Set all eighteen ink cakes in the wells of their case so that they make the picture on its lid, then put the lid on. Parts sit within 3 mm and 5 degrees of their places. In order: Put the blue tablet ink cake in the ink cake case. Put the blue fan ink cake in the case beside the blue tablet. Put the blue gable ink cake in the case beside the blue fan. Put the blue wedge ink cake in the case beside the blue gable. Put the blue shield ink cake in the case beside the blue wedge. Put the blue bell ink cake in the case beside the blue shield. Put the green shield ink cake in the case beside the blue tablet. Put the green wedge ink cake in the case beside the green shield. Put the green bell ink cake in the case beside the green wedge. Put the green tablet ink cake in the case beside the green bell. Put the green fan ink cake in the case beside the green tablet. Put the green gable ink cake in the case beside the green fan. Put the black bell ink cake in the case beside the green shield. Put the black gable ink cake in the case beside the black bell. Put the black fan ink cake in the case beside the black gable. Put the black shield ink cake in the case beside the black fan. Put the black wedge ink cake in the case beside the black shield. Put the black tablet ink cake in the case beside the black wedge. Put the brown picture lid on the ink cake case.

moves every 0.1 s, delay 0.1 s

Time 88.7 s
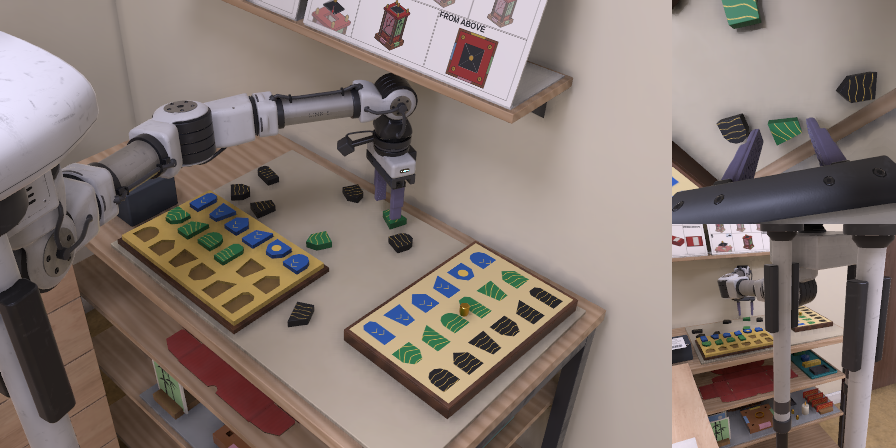C537 R525717552499600500459500591056e441659520

hold
hold
hold
R501507501
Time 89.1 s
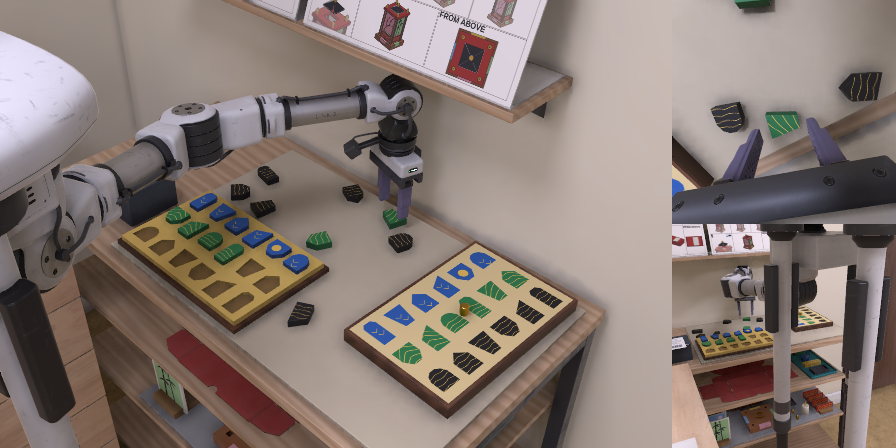C537 R527718553500600500452500588056e443659519

R501514501
R501517500
R500513500
hold
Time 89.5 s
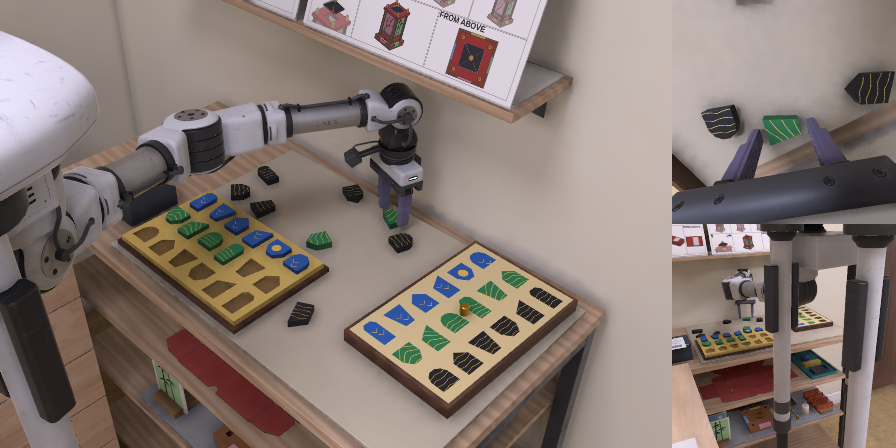C537 R527723553500600500452500588056e444661518

R500502500
hold
hold
R500500500500500500479
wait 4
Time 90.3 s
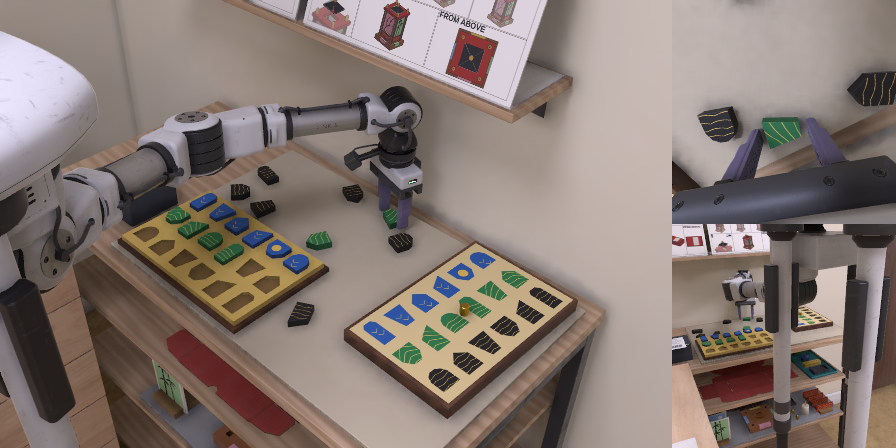C537 R527724553500600500453500588049e444662518

hold
R500496500
R500488500500500500493e499491502
R497485498500498500504
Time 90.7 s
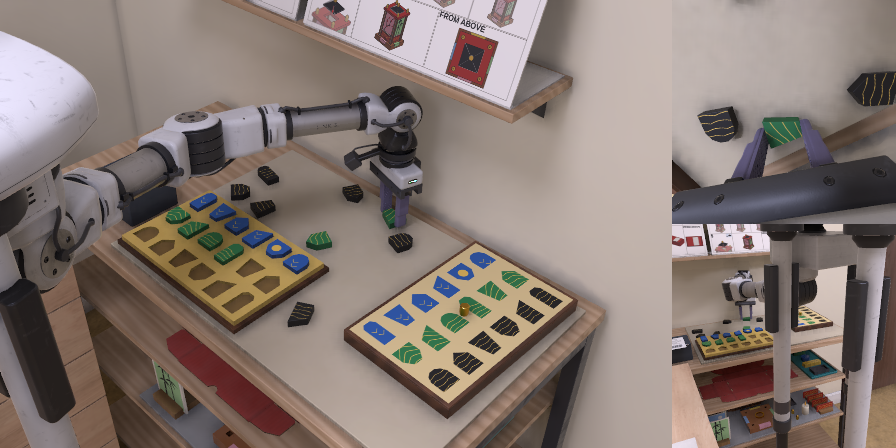C537 R527724553500600500453500588041e444662518

R492488495500494500500
R482493489500486500500
R470493482500476500500
R460492475499467500500e449506516
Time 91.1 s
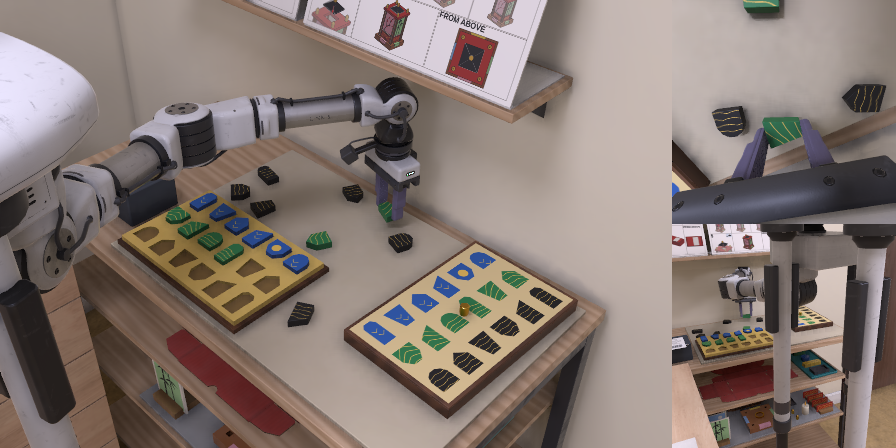C537 R524719551500600501444499583041e438660521

R452491470499461500500e444506514
R448491467499457500500e442509510
R446491466499456501500e445510506
R446493466499456501500e448511502
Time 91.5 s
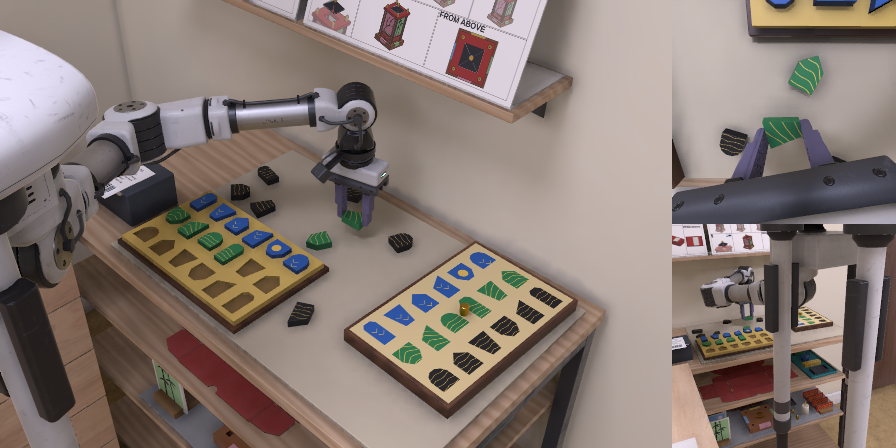C537 R505715539501600502410500544041e416663527

R446497467499456501500e449514498
R446500467499455500500e449511495
R447500467499455500500e449500494
R450501467499458500500e452498492
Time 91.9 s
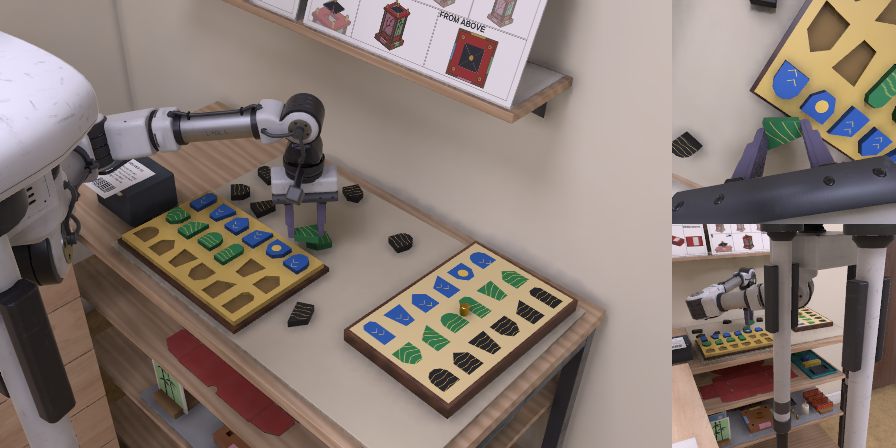C537 R484714526500600501401500483041e394667526

R454502471498462501500e458503490
R464504477498470501500e467510489
R476505485499480501500
R487504491500489500500
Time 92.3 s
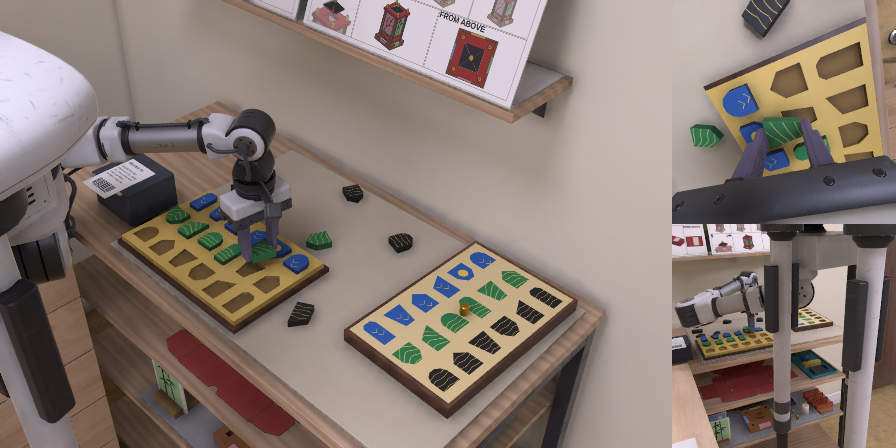C537 R465714514500600500423500436041e377669522

R494503496500495500500
hold
hold
hold
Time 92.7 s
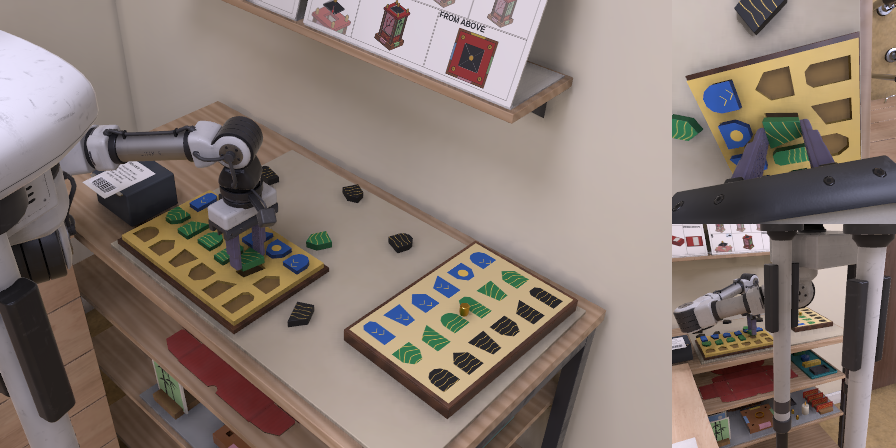C537 R462716511500600500431500428041e373670521

R501501500
R501503500
R501505500
R500505500
R500505500
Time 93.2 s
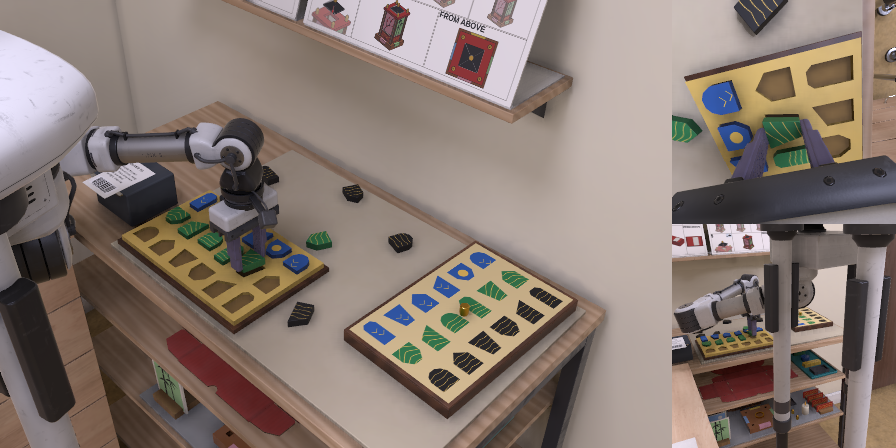C537 R462717511500600500430500428041e374671521

R500505500
R500506500
R500506500
R500504500
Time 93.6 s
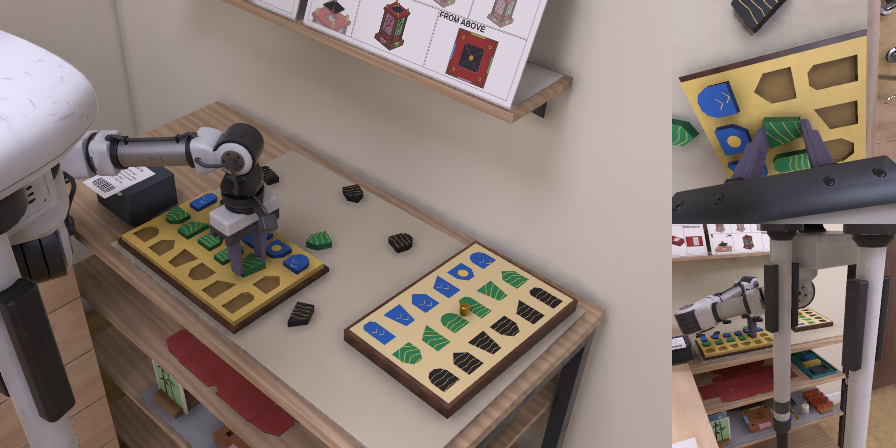C537 R462719511500600500430500428041e373672520

hold
hold
R500500500500500500515
R500500500500500500507
hold
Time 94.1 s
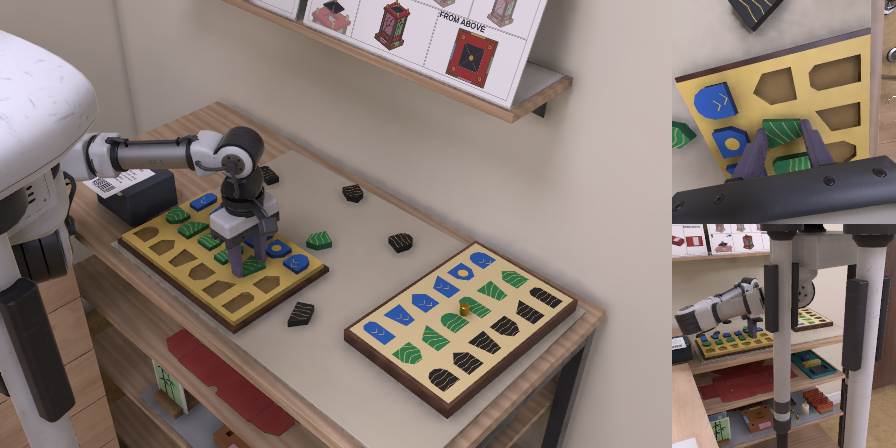C537 R462720511500600500430500428041e373673520

hold
hold
hold
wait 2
R500493500
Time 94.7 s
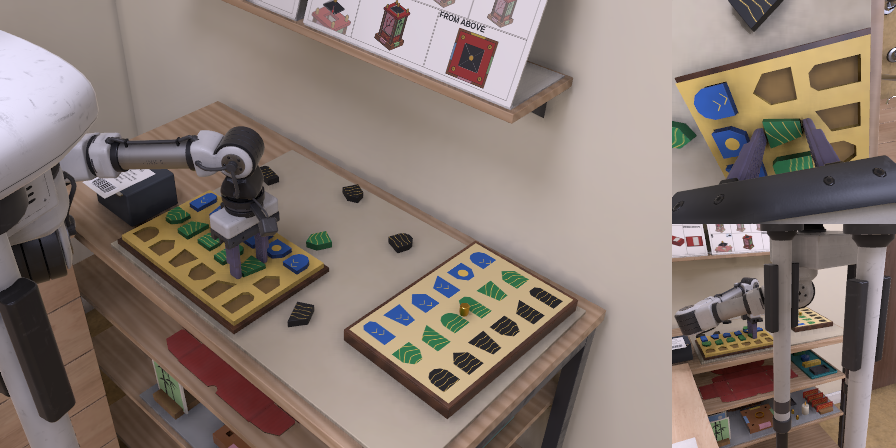C537 R462720511500600500430500428048e373673520

R500487501500501500500
R502488502500505500500
R505494504500511500500
R511498509500520500500e511490506
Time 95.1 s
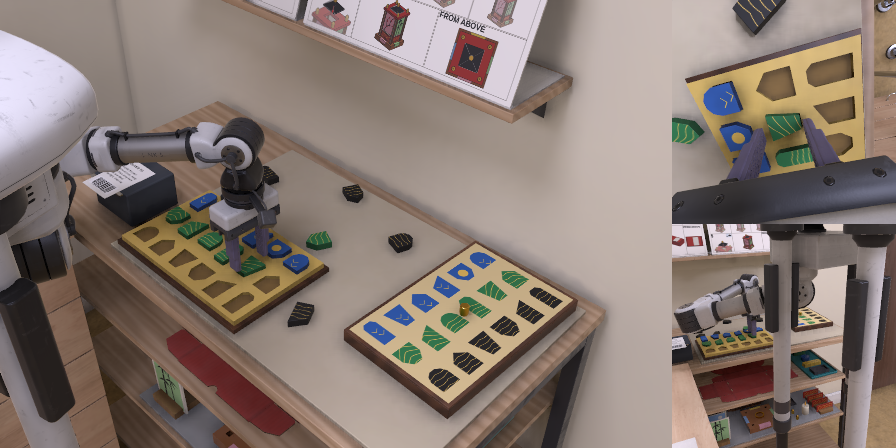C537 R463716512500600500427500432048e374671521

R516499513500530500500e515487508
R521499516500538500500
R523499518500543500500
R525499519500546500500
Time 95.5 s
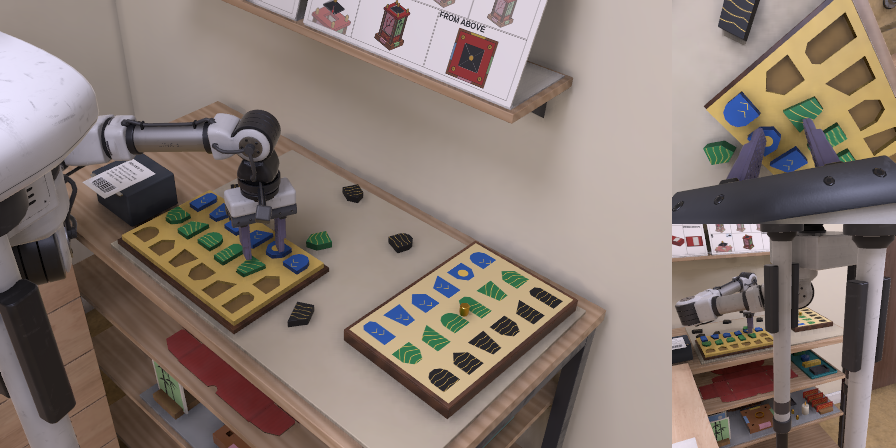C537 R470716517500600500405500470048e379667523

R525499519500547500500e523488507
R525500519500547500500e523488506
R524500519501546500500e523490505
R524501519501546499500e523492504
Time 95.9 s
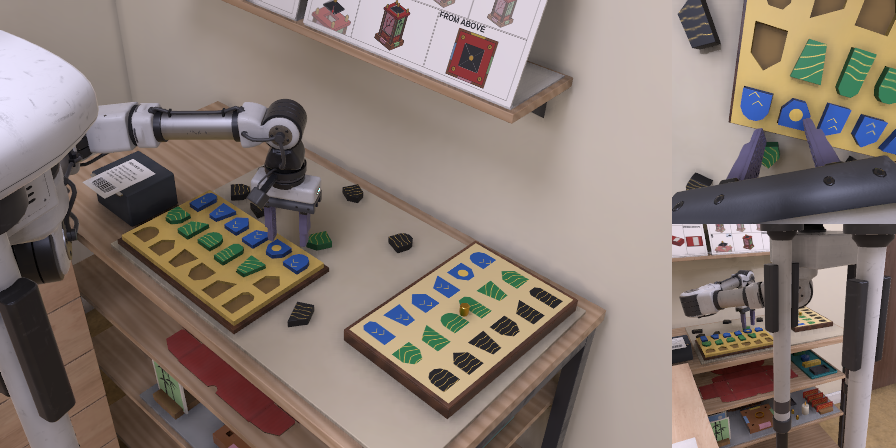C537 R480715525499600500406499535048e389663526

R524501519500546499500e521493503
R522503518500542500500e520495502
R519506515501536500500e519495502
R514507510501526500500e514498501
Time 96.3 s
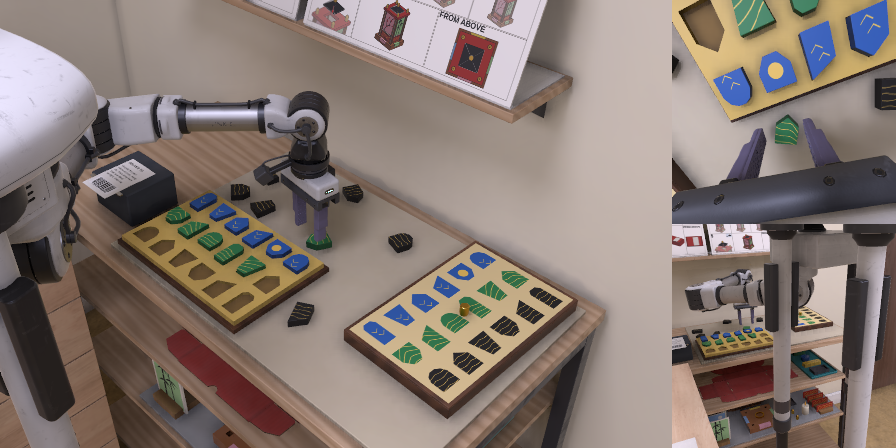C537 R489716533499600500444500583048e399660528

R509505506500517499500
R504502503
R501501501500502500500
hold
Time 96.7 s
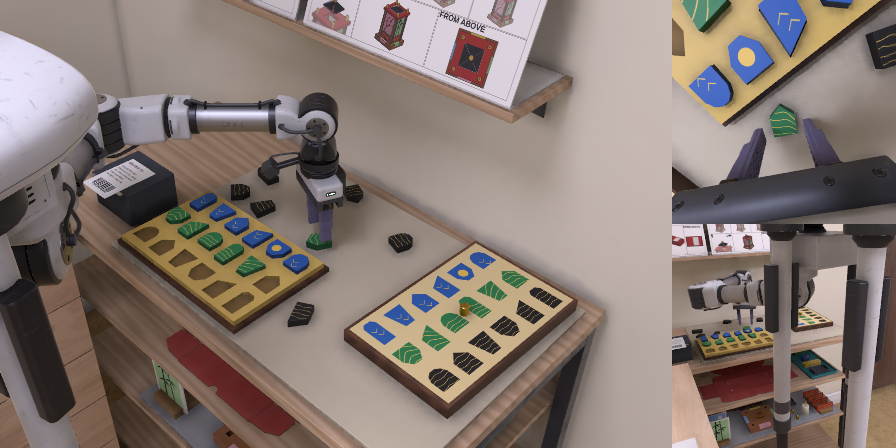C537 R492718535500600500462500593048e403660528

R500500500
R500501500
R500507500500502500500
R500514500500503499500
R500515500
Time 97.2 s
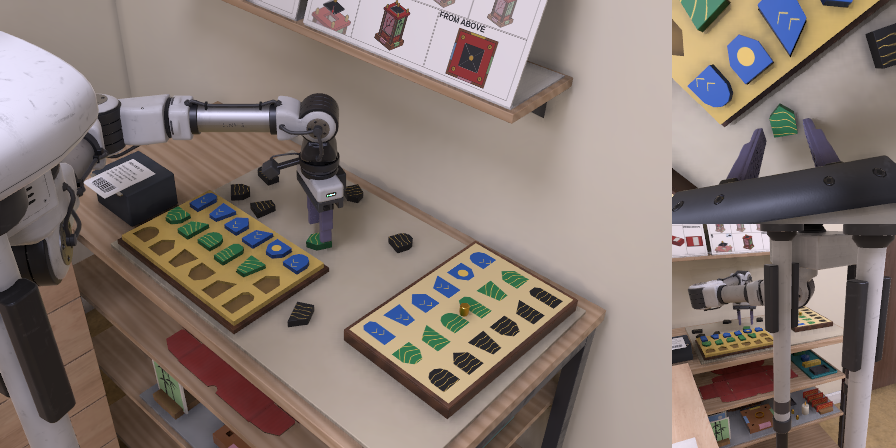C537 R492719535500600500463500593048e403660528

R500512499
R500506500
hold
R500500500
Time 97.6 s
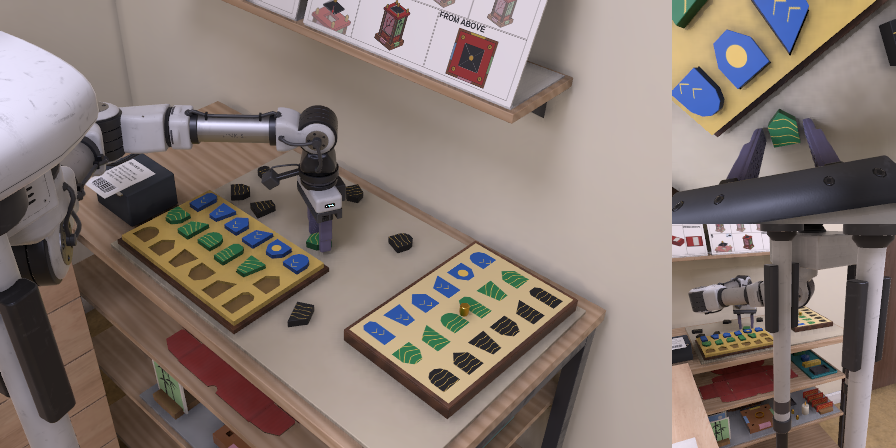C537 R492724535501600500465500594048e402663527

hold
hold
hold
R500500500500500500479
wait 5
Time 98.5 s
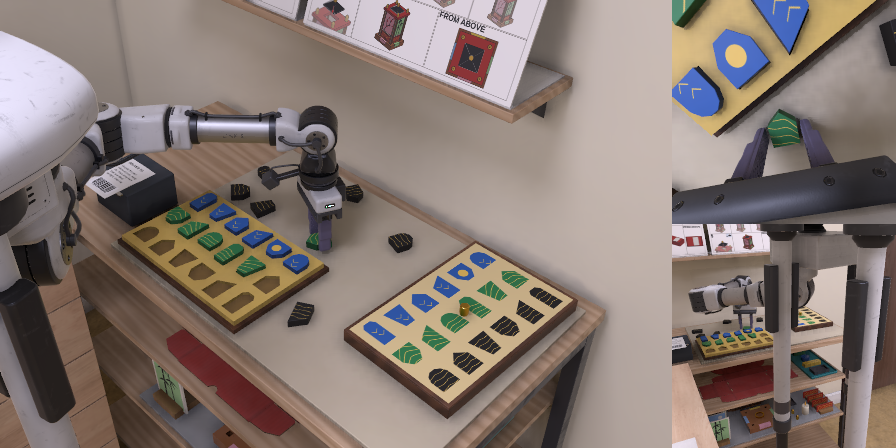C537 R492724535501600500465500594034e402663527

hold
R500500500500500500493
R500496500500500500504
R500488500
R499482499501503500500
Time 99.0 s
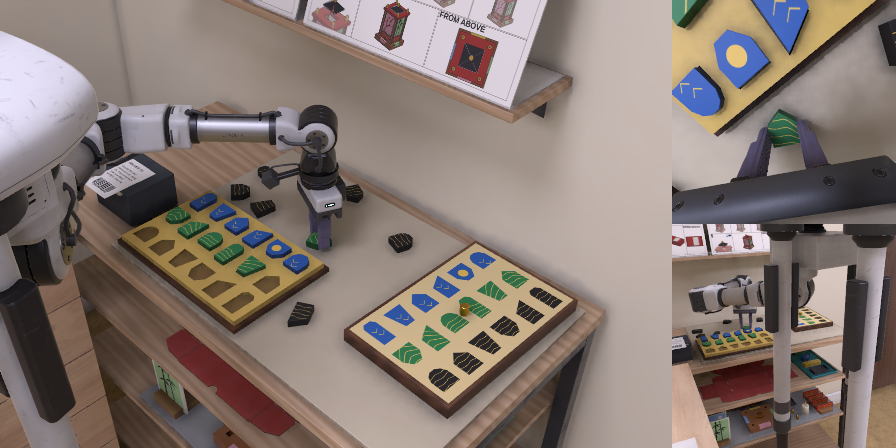C537 R492723535501600500465500594033e402663527

R498481497501508501500e499486502
R495483493500518501500e497486502
R492486487499529500500e493489501
R488490482500540500500
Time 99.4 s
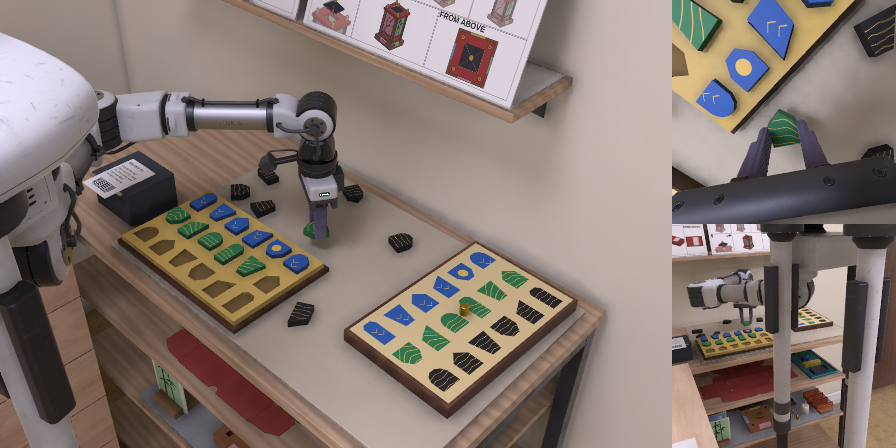C537 R491716533500600501482499598033e402658528

R486495479500548500500
R485499477500553500500e487498499
R485500477500554501500e487496499
R485499477500554501500e488495499
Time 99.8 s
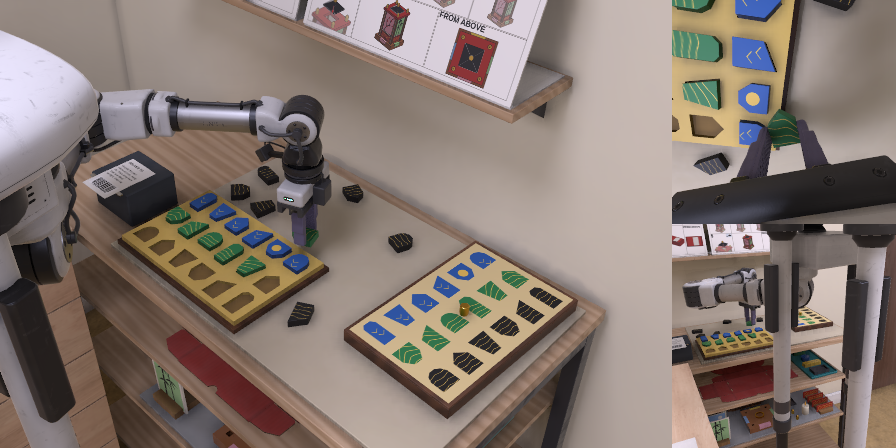C537 R486714524501600501549499587033e396657528

R485500477500554500500e487496499
R485500477499554500500e487496499
R484500477499554500500e489497498
R485499476500554500500e490496498
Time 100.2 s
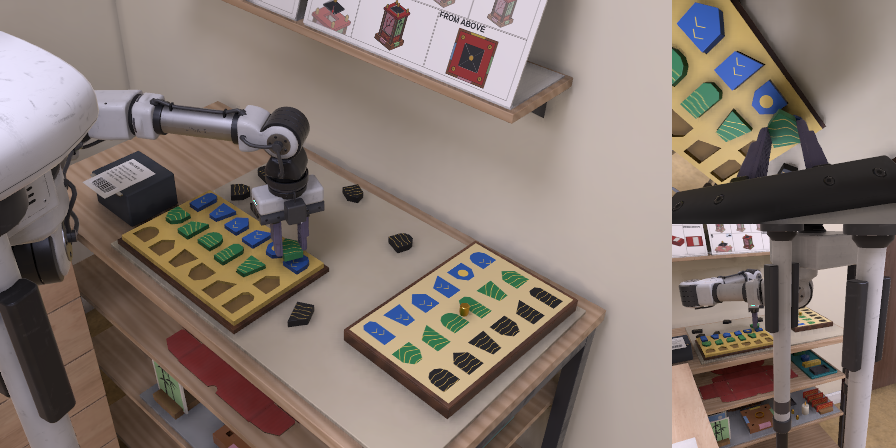C537 R479714515500600500596500529033e391655528

R485501476500554500500e489496499
R485502478500551501500
R487501481500546501500
R490501485500536500500
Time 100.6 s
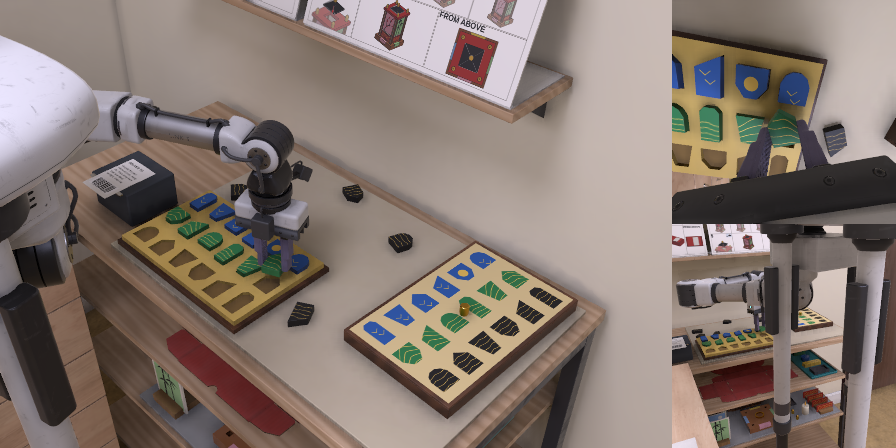C537 R473714505500600501590500456033e386653527

R493505489499524500500
R496505494499513500500
R499502498500506500500e499497500
hold
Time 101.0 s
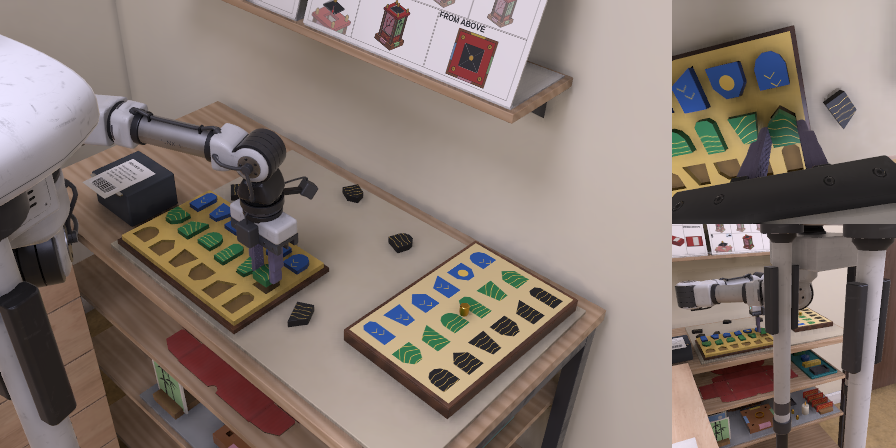C537 R471716501500600500572500431033e384654527

R500500500500500500500
hold
hold
R500500500
R500502500
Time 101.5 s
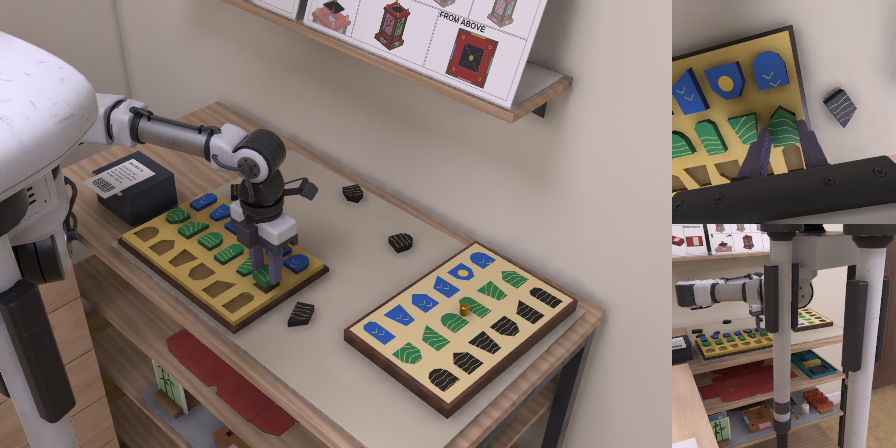C537 R471716501500600500572500430033e384653527

R500504500500499500500
R500505500
R500506500
R500506500
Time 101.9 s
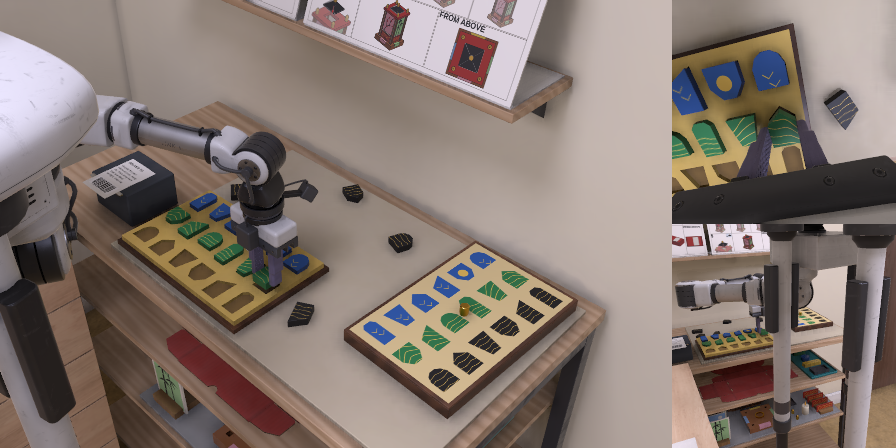C537 R471717501500600500572500431033e385654526

R500506500
R500505500
R500505500
R500503500
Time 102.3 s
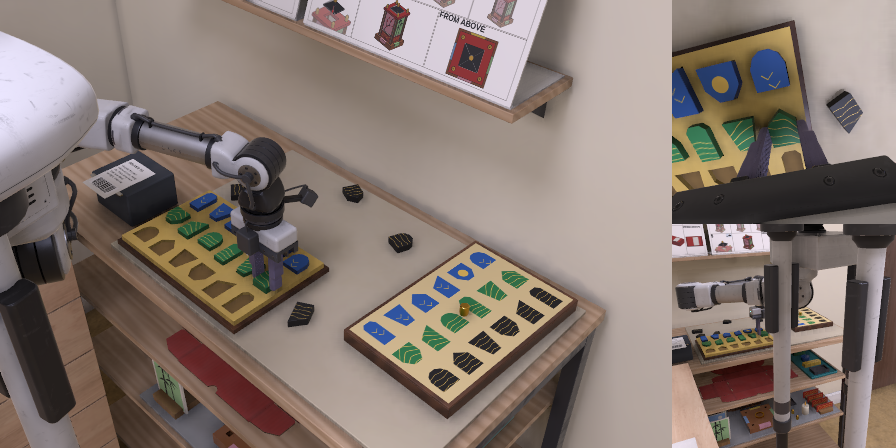C537 R471719501500600500572500431033e385655526

hold
hold
R500500500500500500514
R500500500500500500513
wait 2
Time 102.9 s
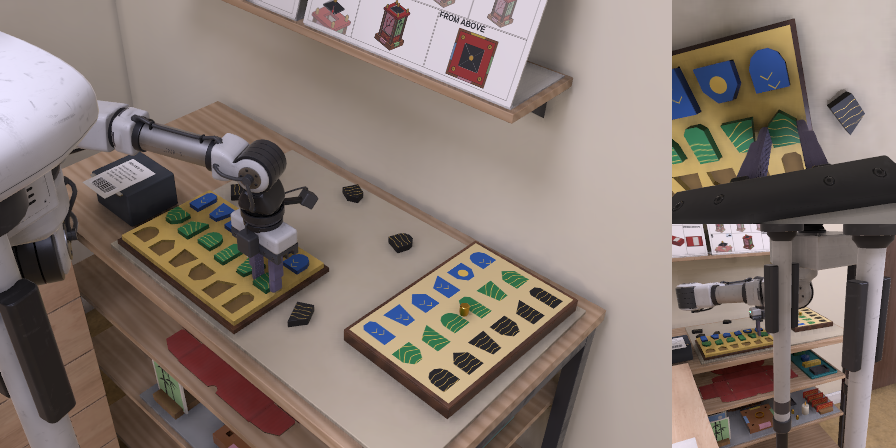C537 R471720501500600500572500431033e385656526

hold
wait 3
R500493500
R501488501
R503489502500495500500
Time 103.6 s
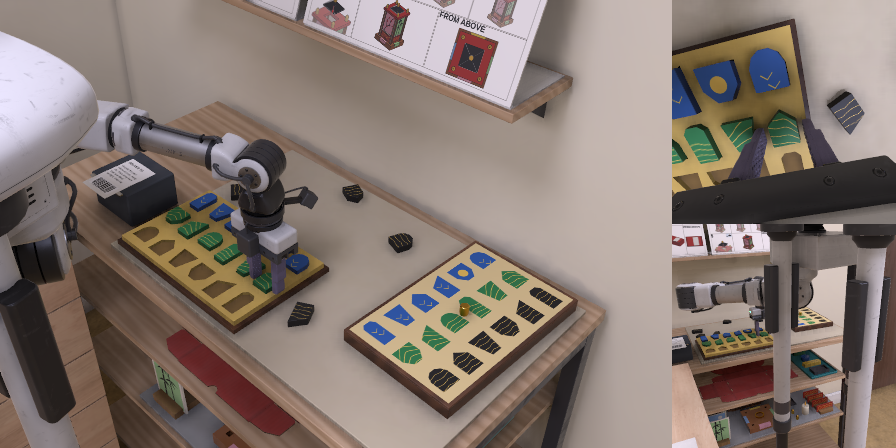C537 R471719501500600500572500431046e385655526

R508494504500489500500
R516497509500479500500
R524499513500469500500e522501503
R530499516500459500500e525500504
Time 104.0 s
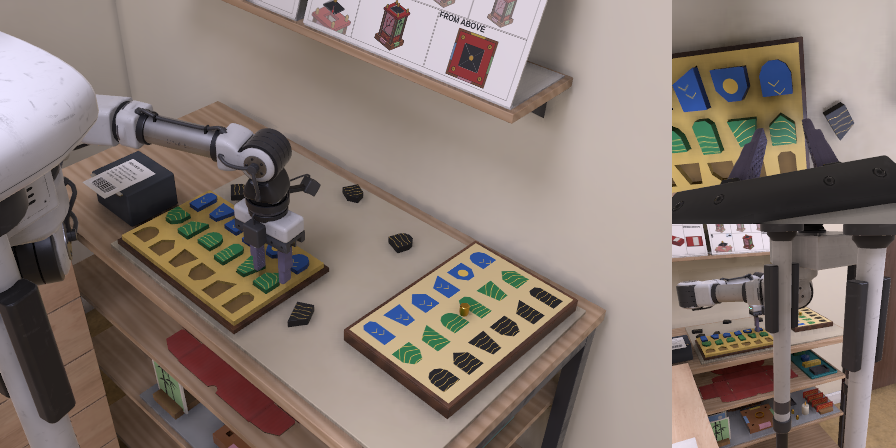C537 R474716503500600500582500443046e387655527

R533499518500454500500e530501503
R535499519500452500500e531504502
R536499519500452500500e531503501
R535500519501451500500e531503500
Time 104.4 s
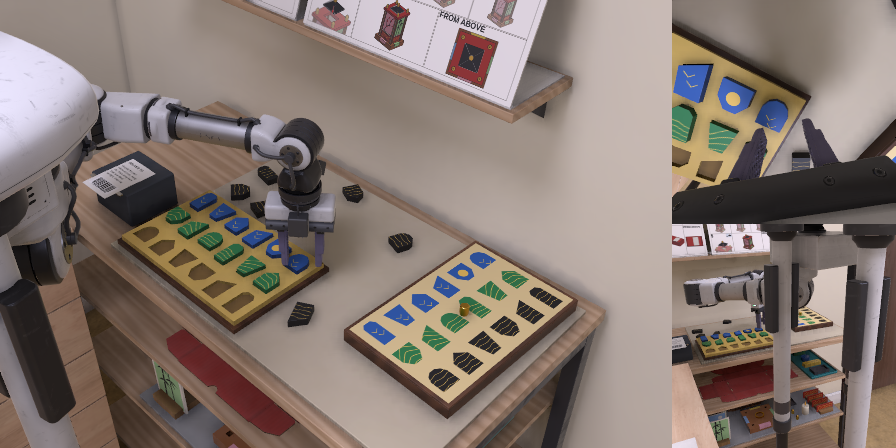C537 R487715511500600500600500502046e399655528

R535500520501451500500e530502499
R536500520501451500500e533504497
R536501520500451499500e533504496
R535503519500452499500e532504495
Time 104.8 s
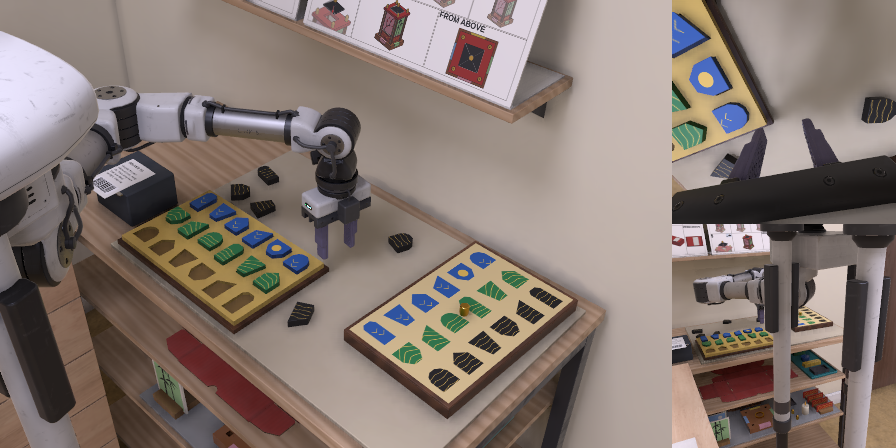C537 R502715519500600500575500566046e412657528

R535503519501452500500e532501494
R536502519501451500500e534500492
R535502519501452500500e535501490
R532503518500456499500e532500490
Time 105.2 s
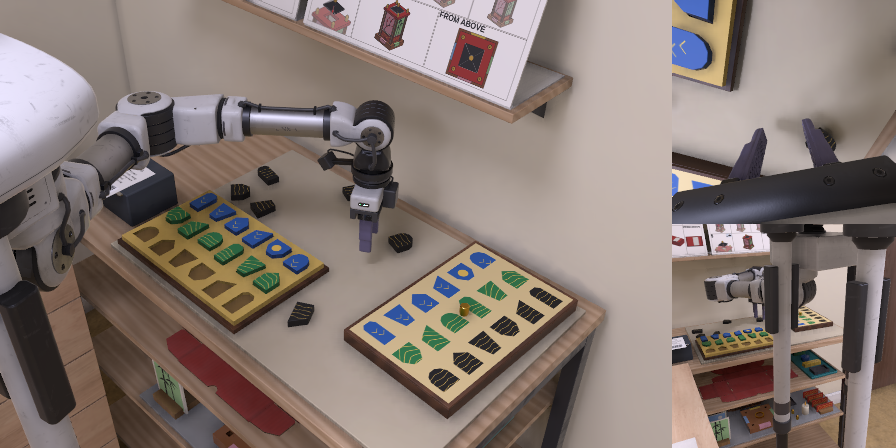C537 R516716527500600500516500599046e427658525

R527504515500462499500e528502490
R520503512501473500500
R512502507501483500500
R506502503501492499500
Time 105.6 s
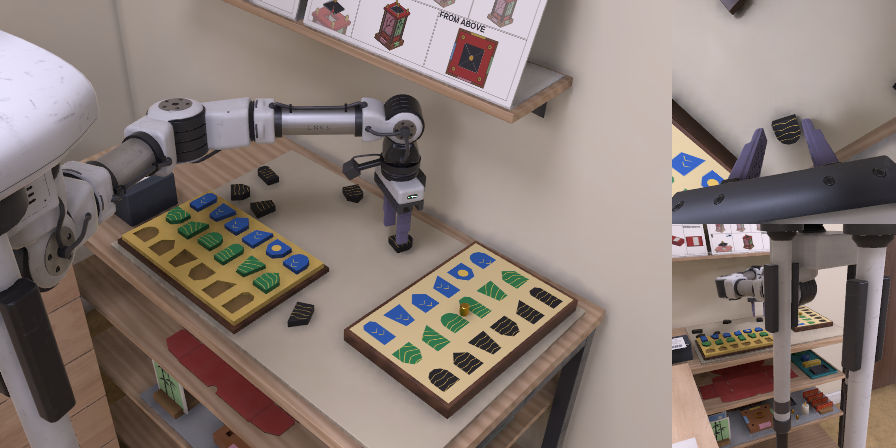C537 R527717533499600500463500593046e439658521

hold
R500500501500500500500
hold
R500500500
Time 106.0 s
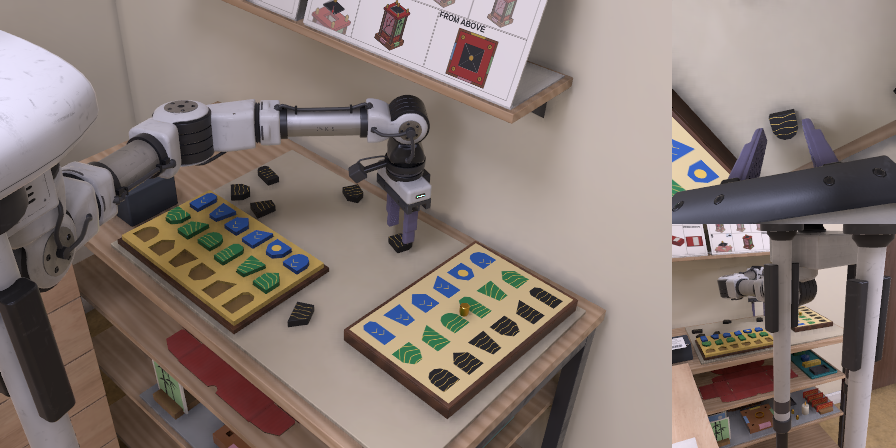C537 R529718534500600501456499590046e440659520

hold
hold
R500507500
R500514500
R500516499
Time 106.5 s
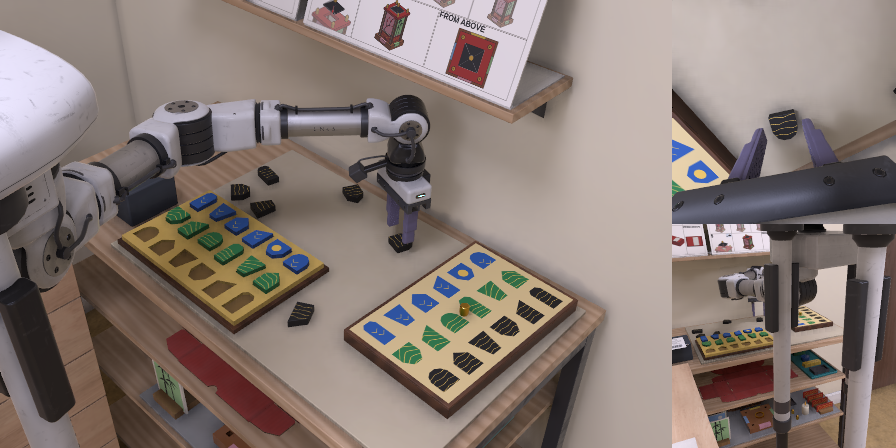C537 R529719534500600501457499590046e440659520

R500512499
R500506500
hold
hold
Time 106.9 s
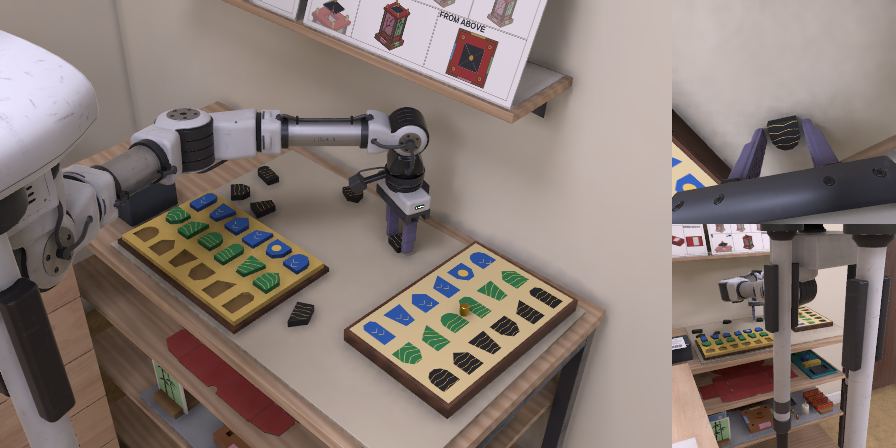C537 R529724534500600500456499590046e440662520

R500500500500499499483
hold
R500500500500500500500
hold
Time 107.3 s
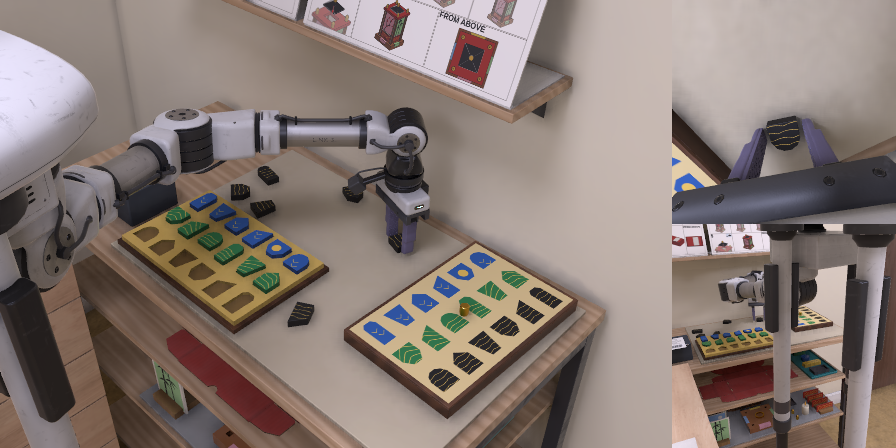C537 R529724534501600501456500590041e440662520

hold
hold
R500499500500500500493
R500492500500500500504
R499486500
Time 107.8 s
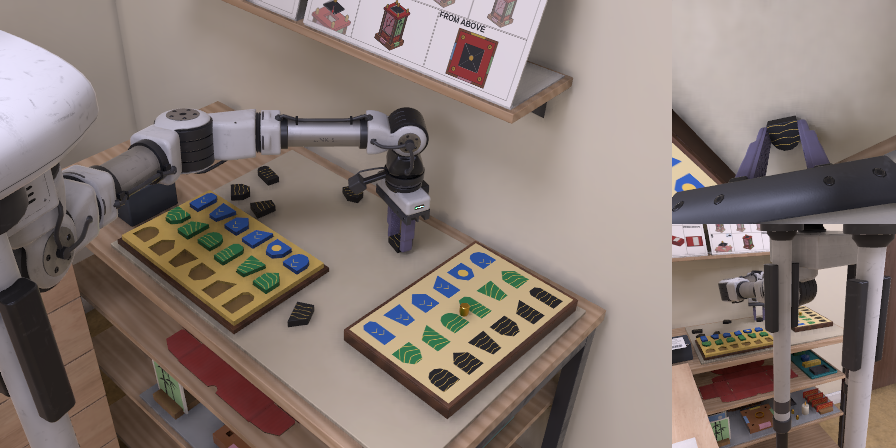C537 R529724534500600500456500590035e440662520

R493487500500499500500
R485492501e485495507
R472494501500498500500e471495512
R460494501500496500500
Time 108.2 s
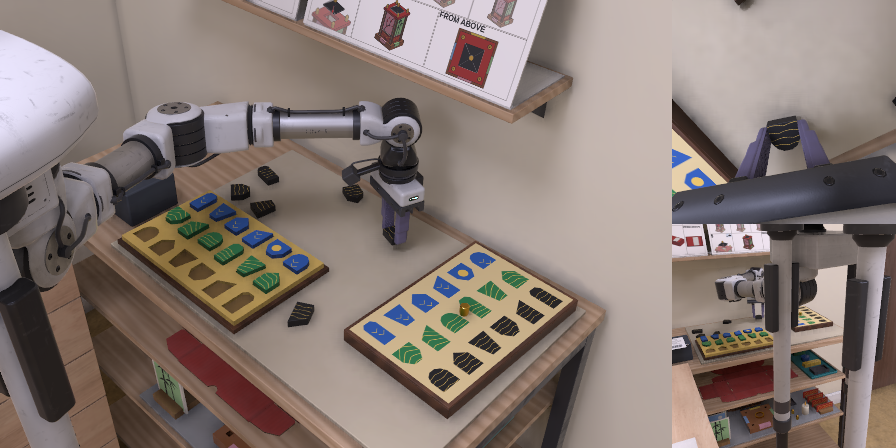C537 R525719534500600501455499589035e437660522

R447494501499495500500
R440493501499495501500
R437493500499495501500e438500508
R437493500499495501500e438497504
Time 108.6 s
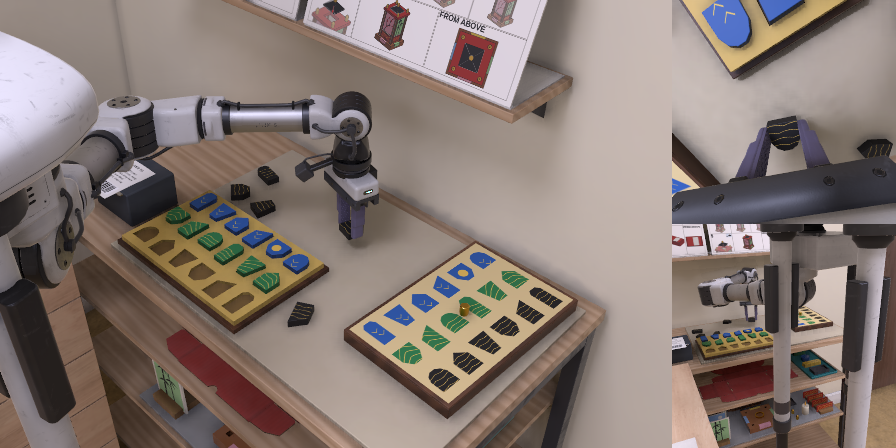C537 R503716534500600501449499586035e416660527

R437493501499495500500e438499499
R437494501499495501500e439500495
R437496501500494501500e440499491
R436499501500494501500e439501486
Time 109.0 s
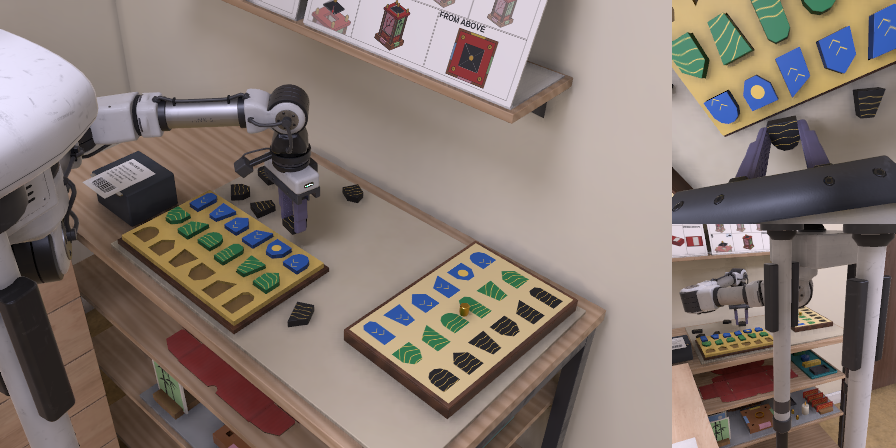C537 R477714534500600501443500582035e391660527

R436500501499495501500e438502481
R436500501499495501500e441501477
R437501501500494501500e443501473
R437501501500494500500e445501468
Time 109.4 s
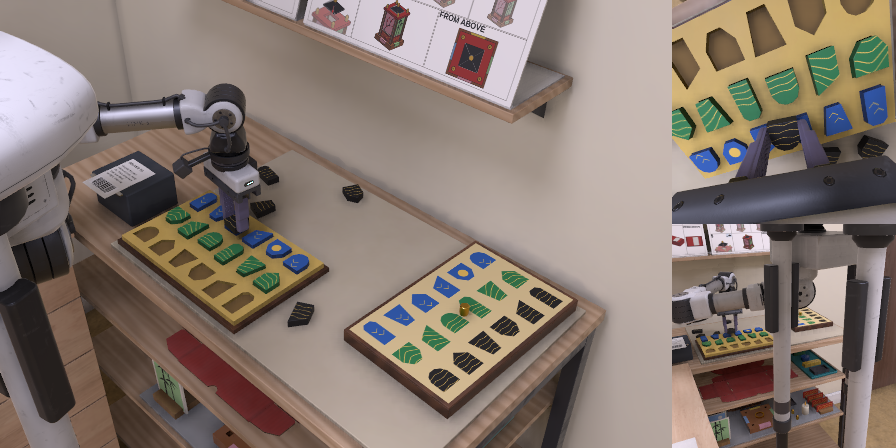C537 R451714534500600501437499577035e366660520

R437501501499495500500e447501464
R438501501499495500500e451500461
R444501501500495501500e459500463
R452501501500496501500e466500466
